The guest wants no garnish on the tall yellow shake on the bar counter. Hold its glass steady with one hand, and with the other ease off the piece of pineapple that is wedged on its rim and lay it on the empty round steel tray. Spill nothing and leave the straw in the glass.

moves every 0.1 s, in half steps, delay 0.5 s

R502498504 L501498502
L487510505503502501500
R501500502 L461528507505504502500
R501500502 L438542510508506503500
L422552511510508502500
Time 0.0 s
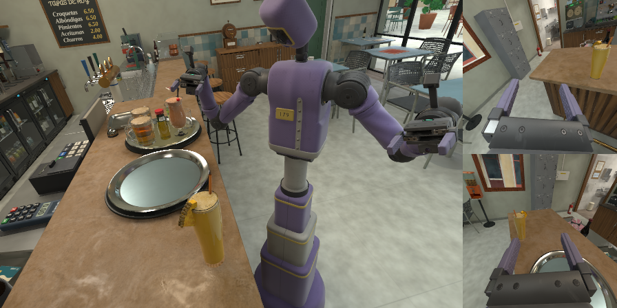C532 R457556437486507401402482513068e477607490 L577565344427507432439538570068e622606409

L417558514510508502500
L417558514511508503500
L417558514511510503500
L416558513513510502500
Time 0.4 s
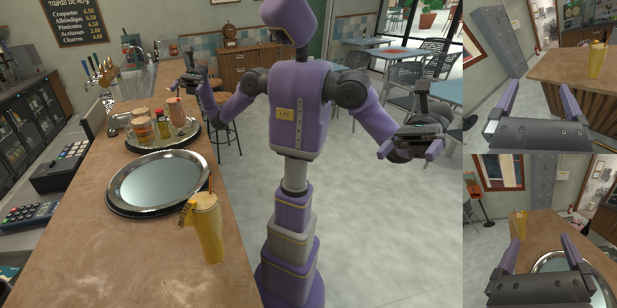C532 R457556437486507401402482513068e477607490 L571569345426509434440535572068e620608409

L416558513513508502500
L418558512513508502500
L419558513513510502500
L417558514511510503500
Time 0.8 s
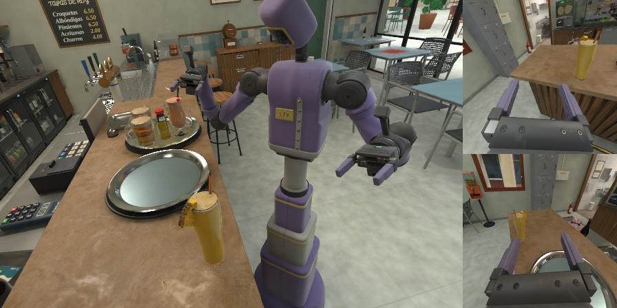C532 R457556437486507401402482513068e477607490 L553582347422512439444528578068e614613411

L416560513511508503500
L418560512513508502500
L418558512513510502500
L418558512513510502500
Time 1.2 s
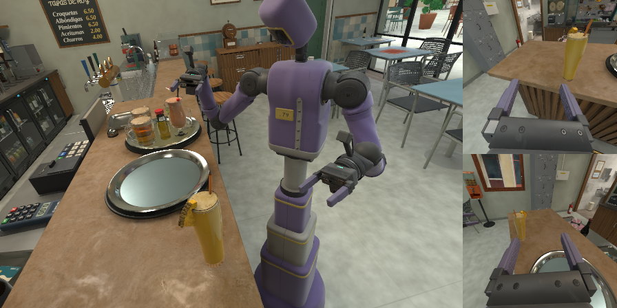C532 R457556437486507401402482513068e477607490 L534595349418516445448519583068e602619412

L422556511510508502500
L427554511510508502500
L438546510510506502500
L453536509508504503500
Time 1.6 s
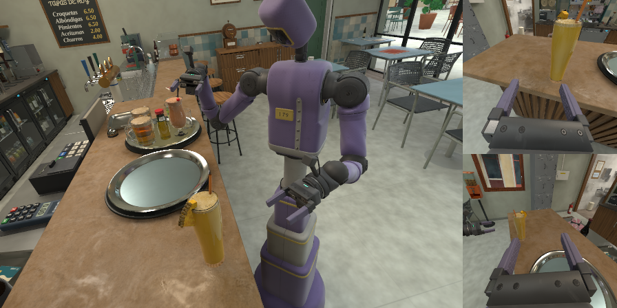C532 R457556437486507401402482513068e477607490 L514608351414518453454511588068e590622414

L471522506505504502500e483492484
L492508502e495494487
Le497498495
hold
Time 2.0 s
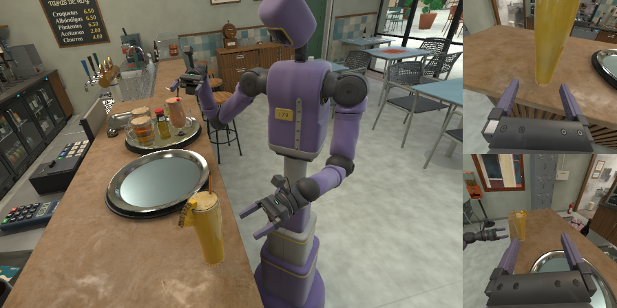C532 R457556437486507401402482513068e477607490 L497621354411520460459503591068e579621413

hold
hold
hold
L505496502
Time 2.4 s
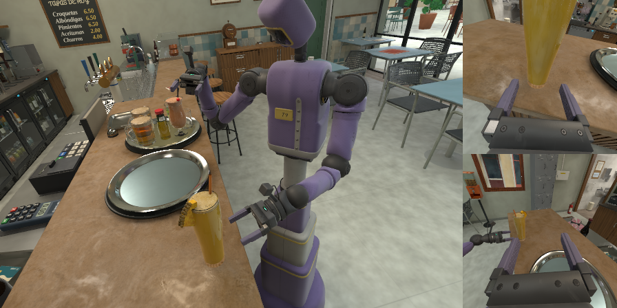C532 R457556437486507401402482513068e477607490 L491625354410521462461500592068e575620411

hold
hold
hold
L482506491
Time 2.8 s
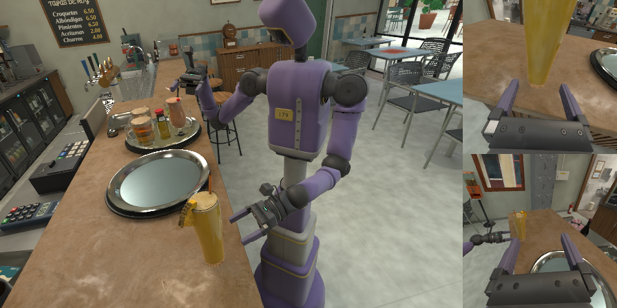C532 R457556437486507401402482513068e477607490 L491625354410521462461500592068e575620411

L461512482
L455510479
L453508480
L457506482
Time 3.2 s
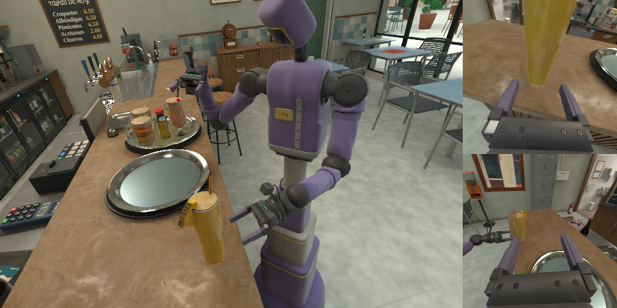C532 R457556437486507401402482513068e477607490 L491624354410521462461500592068e575620411

L463504486
L471502488
L479500491
L491500496
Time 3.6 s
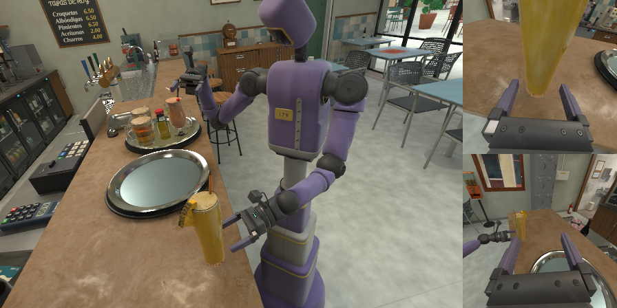C532 R457556437486507401402482513068e477607490 L482627350410521462461500592068e569617407

hold
hold
L506496503500500500491
hold
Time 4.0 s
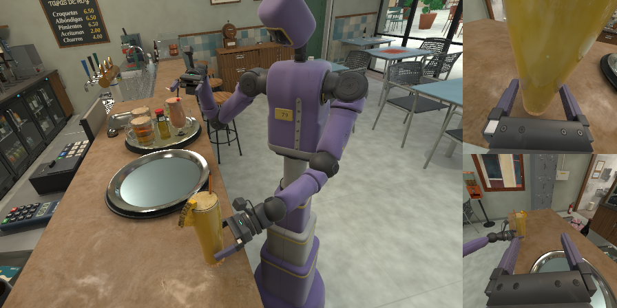C532 R457556437486507401402482513068e477607490 L474628347410521462461500592068e561611401

hold
L504496503
L504496503500500500491
hold
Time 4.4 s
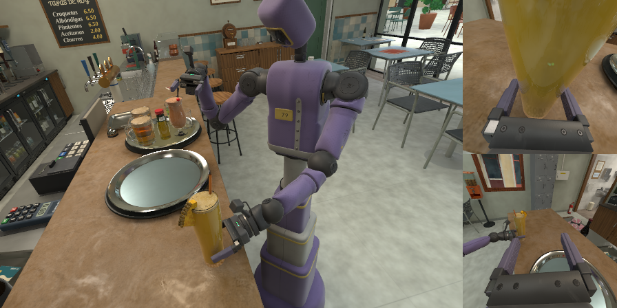C532 R457556437486507401402482513068e477607490 L473629346410521462461500592068e559609400

hold
hold
hold
hold
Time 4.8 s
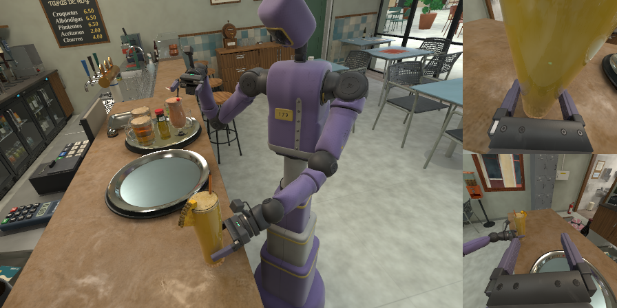C532 R457556437486507401402482513068e477607490 L473629346410521462461500592059e559609400

L505494504
hold
hold
hold
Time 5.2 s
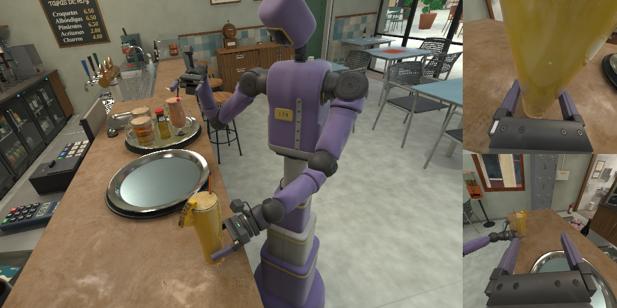C532 R457556437486507401402482513068e477607490 L473629346410521462461500592059e559609400

R500502478507504496463 L505488504
R493506452515510490500 L505484506
R492508437520514487500 L505480509
R494510429524516485500 L506482515
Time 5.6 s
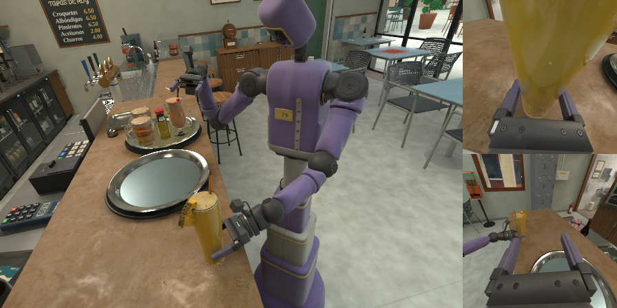C532 R457556437486507401402482513068e477607490 L473629346410521462461500592059e559609400

R499512426526516484500 L509484525
R504514430524516485500 L510488531
R508514446519514488500 L510492531e506510515
R512510462514510493500 L508492528e506506511
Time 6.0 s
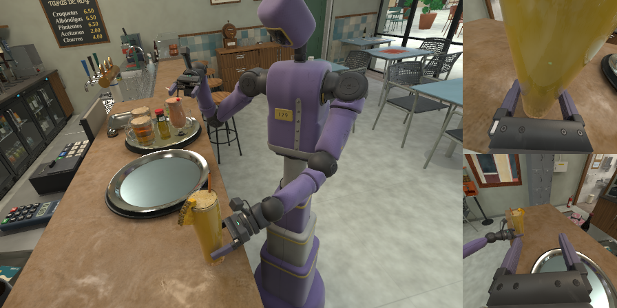C532 R455557430482516403402486516054e475604491 L473628347410522462461500592059e560610400

R513510468512508493500 L508494523e500506513
R509512470513510491500 L507494526
R511516465516514487500 L507494530
R518520452519514488500 L508494537
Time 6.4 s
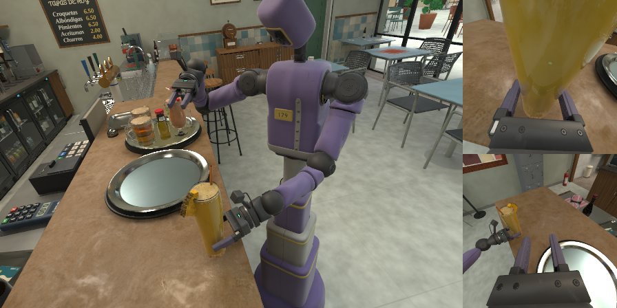C532 R454561413474536410403494525031e464588493 L474626352410521462461500592059e561613406

R528522438522512486500 L508494537
R531522434524514485500 L509496534e508508519
R532522436527516486500 L509498529e509506509
R531522439526518484500 L507502521
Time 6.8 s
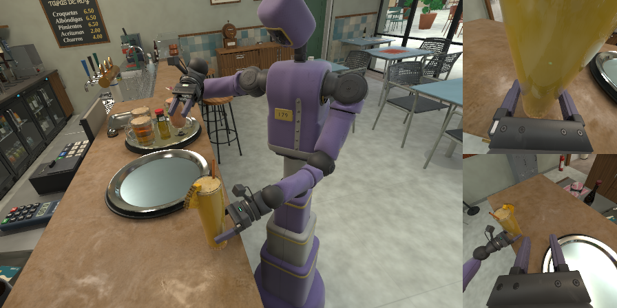C532 R455564406470547417405497533031e460572492 L475626357410521462461500592059e562616410

R531524439526518484500e524474413 L505504513
R528524438526516484500e526458425 L502508508
R526522439524516485500e532458431 L502504504
R526522439523518483500e543466428
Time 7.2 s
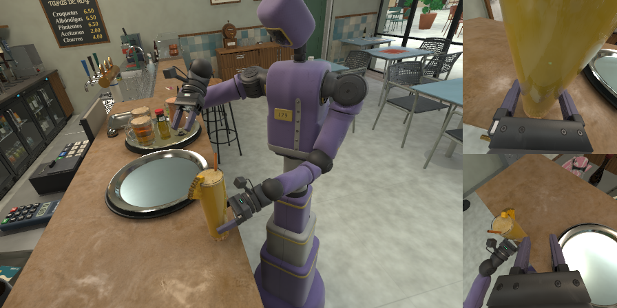C532 R460569392468564430409501542031e457575466 L476626365410521462461500592059e564619417

R527522445521516484500 L505496502
R527518452519512488500
R522514461515510490500
R516512471511508490500
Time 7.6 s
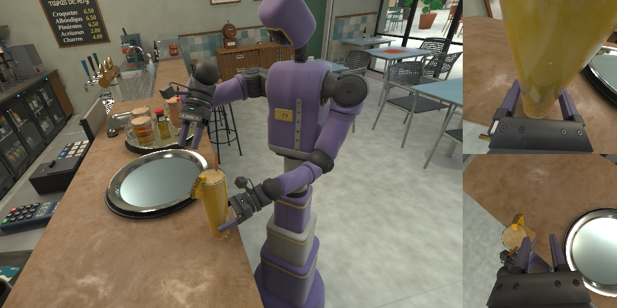C532 R466575377469580449416502554031e462569446 L476628367410521462461500592059e565620419

R511508483505506493500
hold
hold
hold
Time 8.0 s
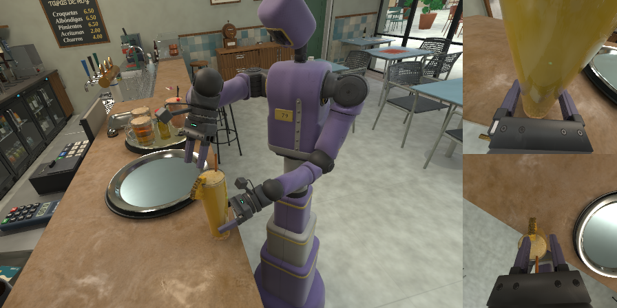C532 R471579365473590467422500563031e473562431 L476629367410521462461500592059e565620419

R503500505500500500500
R504504503
R501518497
R496532493
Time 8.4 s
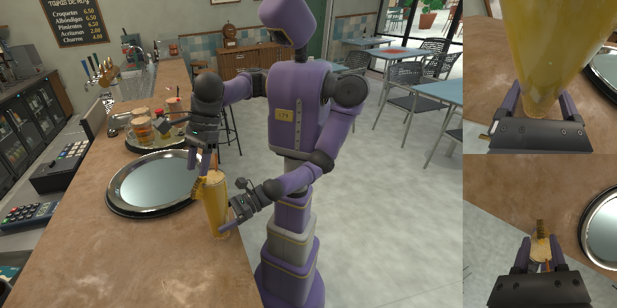C532 R472581361475593472425500566031e479560426 L476629367410521462461500592059e565620419

R494538492
R494538492
R495534494
R496528497500500500493
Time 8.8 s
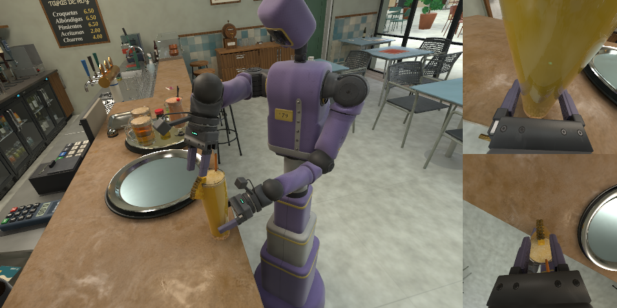C532 R472582361476593472425500566031e479560426 L476629367410521462461500592059e565620419

R499522498
R502516499
R503508501
R503502505498500501500
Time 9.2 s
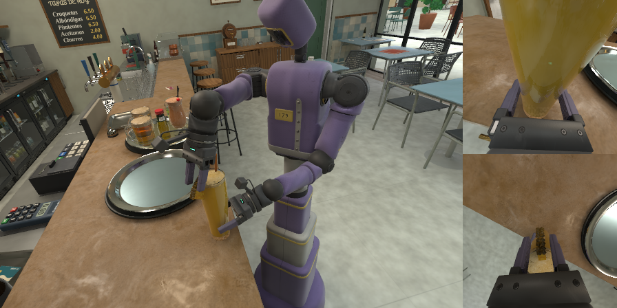C532 R470590358476593472425500566031e479564425 L476629367410521462461500592059e565620419

hold
hold
hold
hold
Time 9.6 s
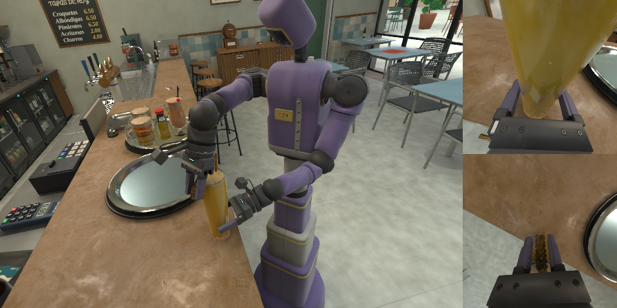C532 R469595357476593472425500566024e480566425 L476629367410521462461500592059e565620419

hold
hold
R507496505
R508496507
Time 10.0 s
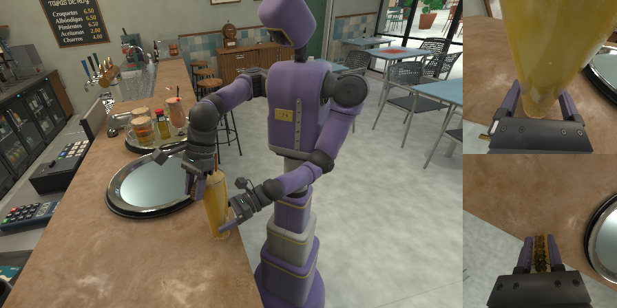C532 R468595357475593472425500566024e480566425 L476629367410521462461500592059e565620419

R508496507
R505498506
hold
hold
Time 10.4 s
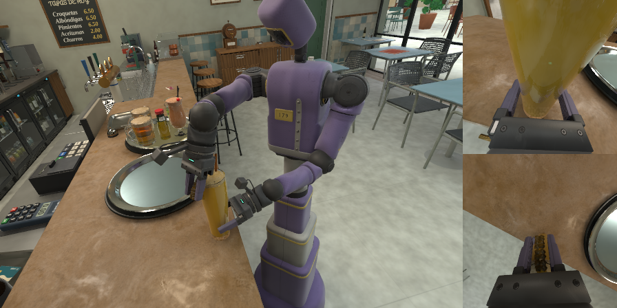C532 R468595357475593472425500566024e480566425 L476629367410521462461500592059e565620419

R505498504500500500495
hold
R505498506500500500495
hold
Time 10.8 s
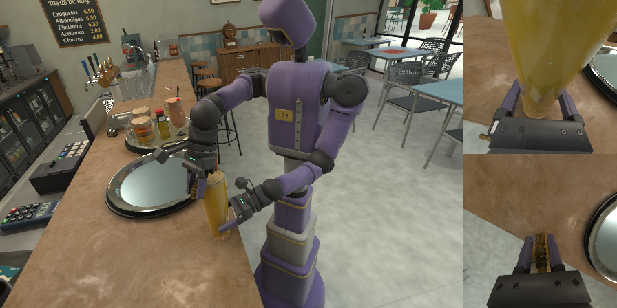C532 R469595357475593472425500566024e479566425 L476629367410521462461500592059e565620419

R505500504500500500495
hold
hold
hold
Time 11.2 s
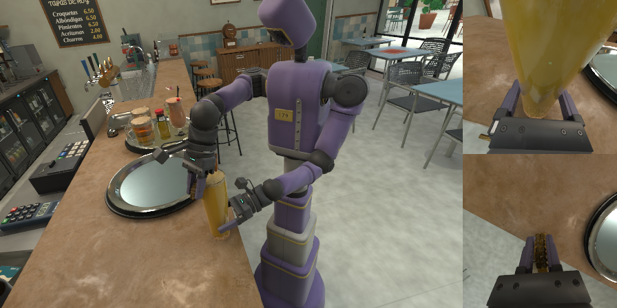C532 R469595357476593472425500566015e479566425 L476629367410521462461500592059e565620419

R505496504500500500496
R505494504
R505490504 L504494503498500501500
R505484504
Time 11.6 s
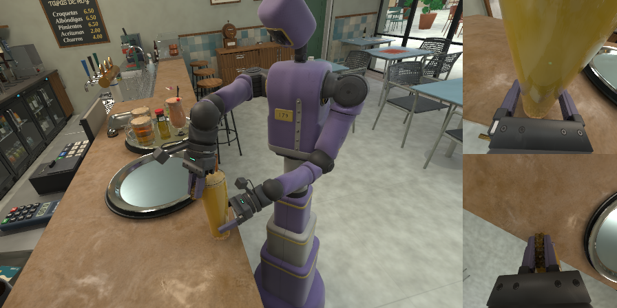C532 R469595357476593472425500566013e479566425 L476629367410521462461500592059e565620419

R503480505 L505498504
R503476505
R505478504
R505482504
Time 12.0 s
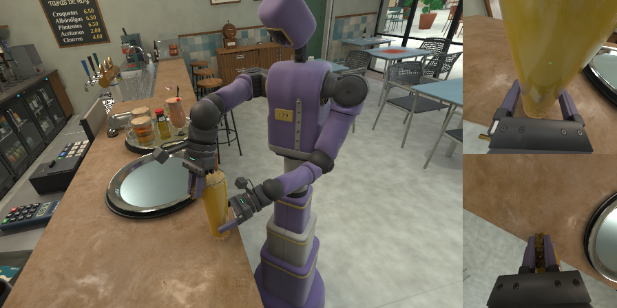C532 R469595357476593472425500566012e480566425 L476628366410521462461500592059e565620419

R505486504
hold
hold
hold
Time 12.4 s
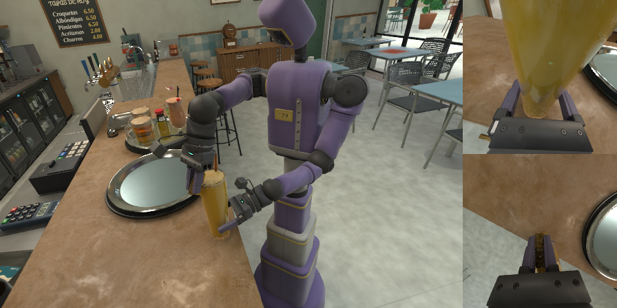C532 R469591357476593472425500566012e480564425 L476629367410521462461500592059e565620419

hold
hold
hold
R503500505
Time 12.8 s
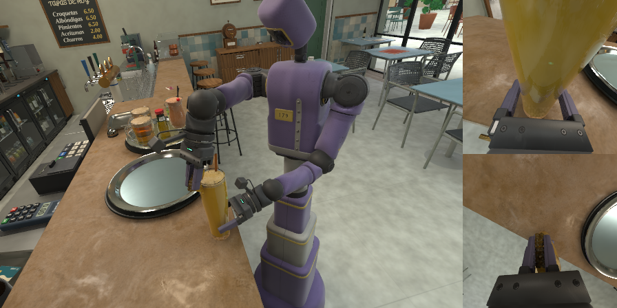C532 R469588357476593472425500566012e481562424 L476629367410521462461500592059e565620419

hold
hold
hold
R481498524502498504500
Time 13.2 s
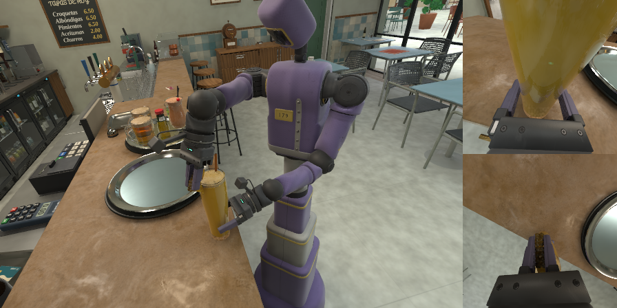C532 R469588357476593472425500566012e481562424 L476629367410521462461500592059e565620419

R458500545505496504500
R444512566510492506500
R440524579516488509500
R445534588521486514500 L502490504
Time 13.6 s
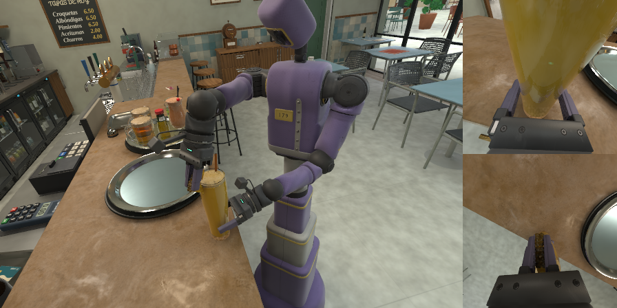C532 R469589357476593472425500566012e481562424 L476629367410521462461500592059e565620419

R450540590524486515500 L503484501
R453542590524484515500 L505484497
R454542588524484515500 L504484491
R454542588524484515500 L501488481
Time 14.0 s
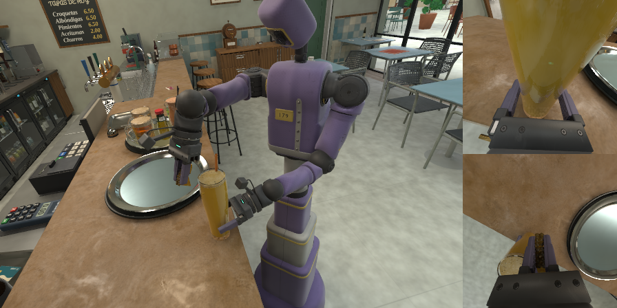C532 R458591367473593476422493562012e473564431 L476629367410521462461500592059e565620419

R452542589524484515500 L499494471
R452542589524484515500 L497496465
R452542589524486515500 L499494460
R453540586521486514500 L499494460
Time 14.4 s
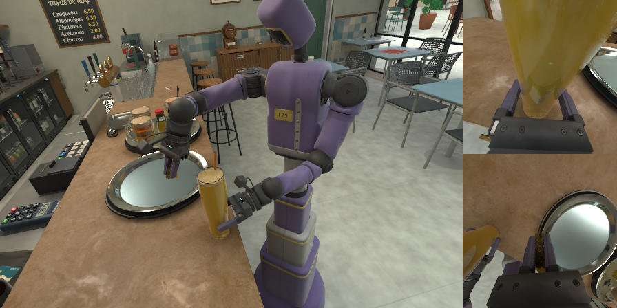C532 R446600386464593487417475550012e463570445 L476627366410521462461500592059e565620419

R454540585521484514500 L501494459
R458540579520486512500 L501492463
R464542569517490511500 L502494470499500503500
R472546553511492508500 L502498478
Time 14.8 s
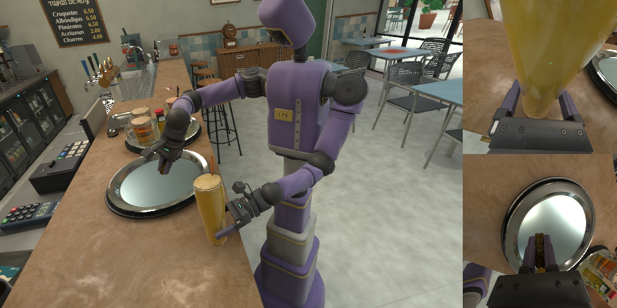C532 R434610406455589498416458533012e458573461 L474627359410521462461500592059e563617413

R482548539505496504500 L504502486
R490544528 L505504497
R492538520501500502500 L505504502e496484484
R496530514 L506500503e497488486
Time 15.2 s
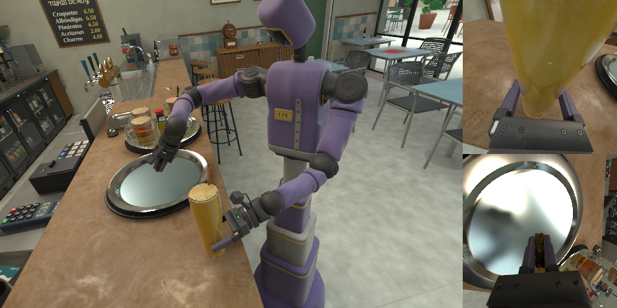C532 R423619423446584506418446517012e457574475 L473626350410521462461500592059e562613403

R498520510
R502508504
hold
R504498500
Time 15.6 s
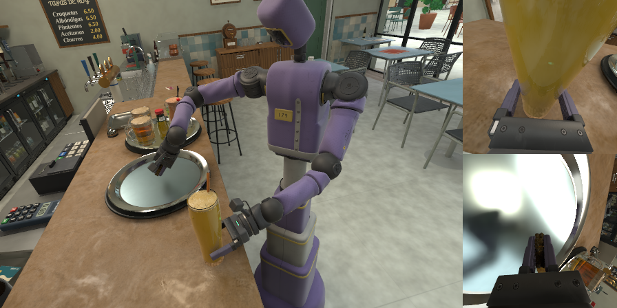C532 R419630431444582508419443512012e458576481 L473629347410520462461500592059e562609398

R504498500500500500505
hold
R505496502500500500514 L506500503501500497510
hold
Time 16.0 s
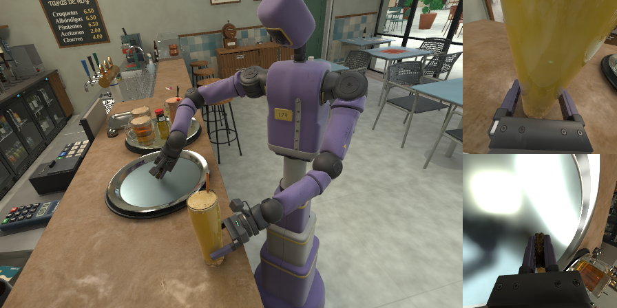C532 R418634433443582508419443512012e458577481 L473629347410520462461500592059e562608396

R503498501
hold
hold
hold
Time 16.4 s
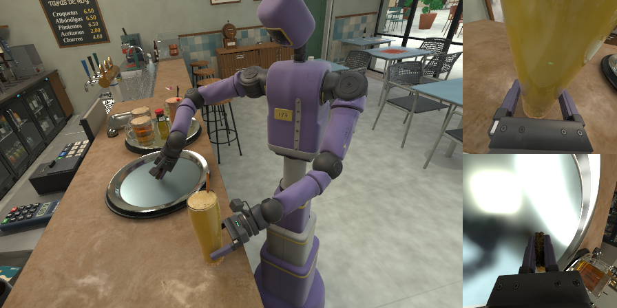C532 R418634433443582509419443512012e458577481 L473629347410520462461500592059e562608396

R505496502 L510494506
R513496500 L525494514
R521494498 L543492522
R526494498 L559486526e548534527
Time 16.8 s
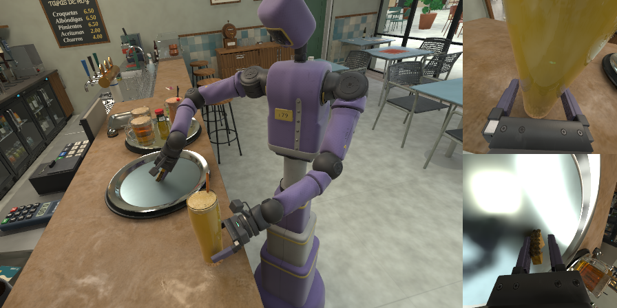C532 R418634433443582508419443512026e458577481 L473629347410521462461500592068e562608396

R527494499 L566482526
R526494498 L566476526
R524494499 L561470526
R526494498 L553468524
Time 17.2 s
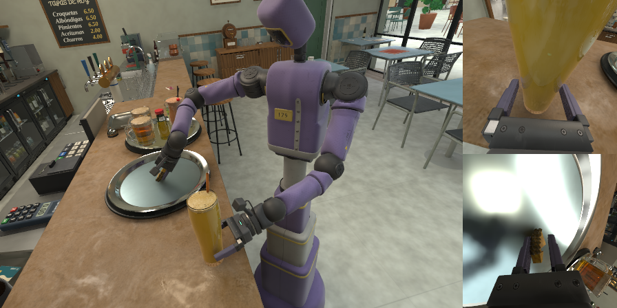C532 R419634433443582509419443512026e458577481 L476629348410521462461500592068e564610398

R528488497500500500540 L545472521e522512529
R531470499500500500540 L536476517e513510525
R533450503500500500540 L527482513
R532436506500500500534 L517490507
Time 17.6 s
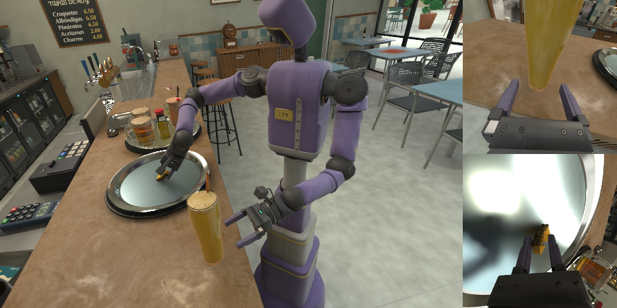C532 R424633432443582508419443512026e458577481 L489625354410521462461500592068e576618406

R529426507 L508494503
R526422507
R524426508
R523436508
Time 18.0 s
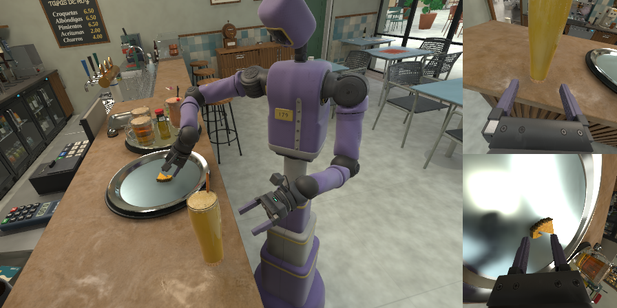C532 R430628432443582508419443512041e458576482 L498620358410521462461500592068e582621412

R517450507
R511472503
hold
hold
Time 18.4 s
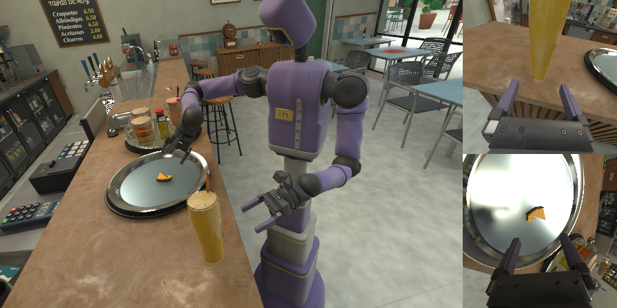C532 R436613433443582508419443512066e457572485 L500619358410521462461500592068e584622413

hold
hold
L504500503
R504496498
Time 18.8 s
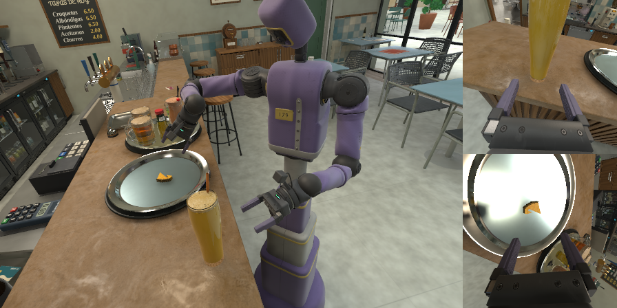C532 R438604434443582508419443512068e457569485 L500619358410521462461500592068e584622413

L503500501
hold
hold
hold
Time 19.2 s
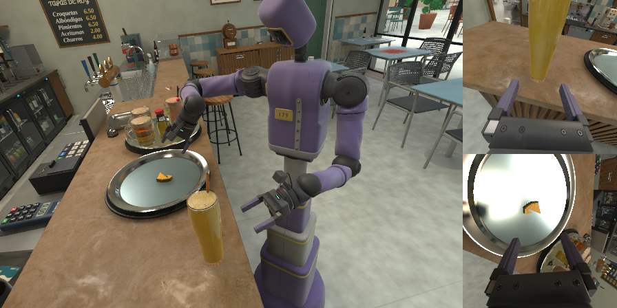C532 R438604434443582508419443512068e457569485 L500619358410521462461500592068e584622413

hold
hold
hold
hold
